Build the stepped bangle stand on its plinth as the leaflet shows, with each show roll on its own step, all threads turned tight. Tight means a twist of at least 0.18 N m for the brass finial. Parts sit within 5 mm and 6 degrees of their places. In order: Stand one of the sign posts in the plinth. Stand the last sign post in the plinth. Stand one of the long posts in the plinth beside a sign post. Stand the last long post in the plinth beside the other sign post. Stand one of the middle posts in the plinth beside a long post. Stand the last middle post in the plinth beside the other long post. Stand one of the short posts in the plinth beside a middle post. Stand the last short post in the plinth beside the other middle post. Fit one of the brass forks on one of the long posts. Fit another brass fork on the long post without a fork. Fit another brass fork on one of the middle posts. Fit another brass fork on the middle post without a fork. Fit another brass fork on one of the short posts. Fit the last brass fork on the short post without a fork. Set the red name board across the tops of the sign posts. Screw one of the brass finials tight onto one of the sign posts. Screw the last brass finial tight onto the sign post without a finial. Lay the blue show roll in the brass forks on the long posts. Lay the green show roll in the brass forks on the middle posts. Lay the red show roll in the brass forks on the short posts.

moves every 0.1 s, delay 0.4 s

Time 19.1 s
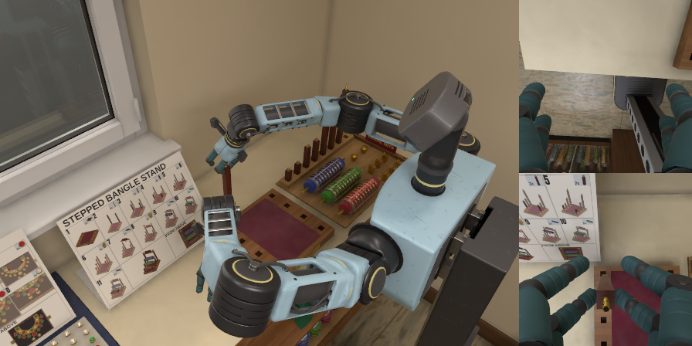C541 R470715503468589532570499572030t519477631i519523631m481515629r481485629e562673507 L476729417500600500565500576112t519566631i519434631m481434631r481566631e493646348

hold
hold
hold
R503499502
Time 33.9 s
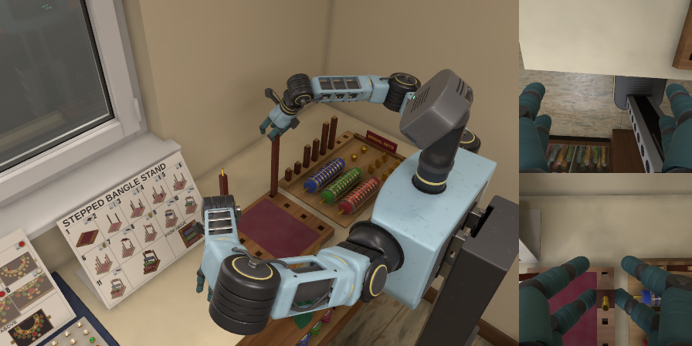C541 R508716543467589532570500572030t519477631i519523631m481514629r481485629e601676537 L476729418500600500565500576112t519566631i519434631m481434631r481566631e492645348

R499501501
R499501500
R499501500
R499501500
R499501501
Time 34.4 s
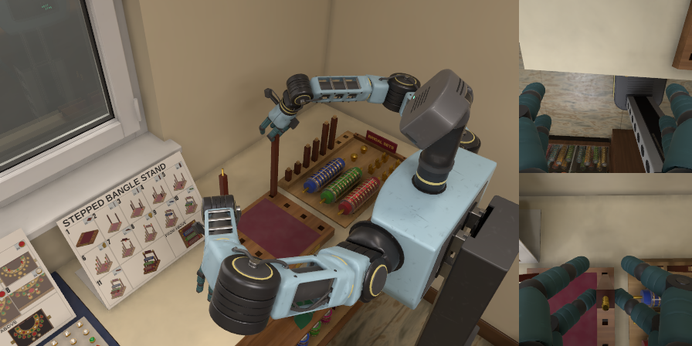C541 R508716543468589532570500572030t519477631i519523631m481514629r481485629e601676537 L476729417500600500565500576112t519566631i519434631m481434631r481566631e492645348

R500502501
R501502500
R501504500
R502506500
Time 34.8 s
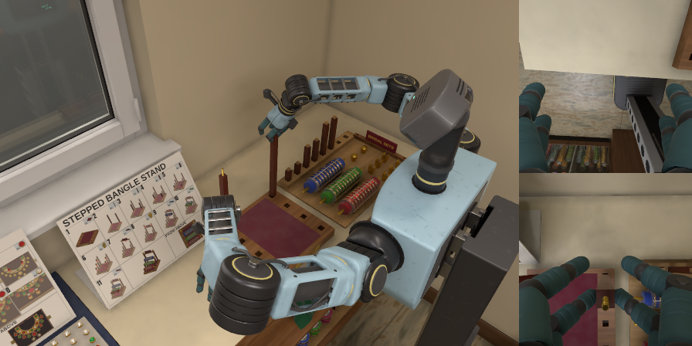C541 R507717543467589532570500572030t519477631i519523631m481514629r481485629e600677537 L476729417500600500565500576112t519566631i519434631m481434631r481566631e492645348

R502509500
R502511499
R501513499
R501513499
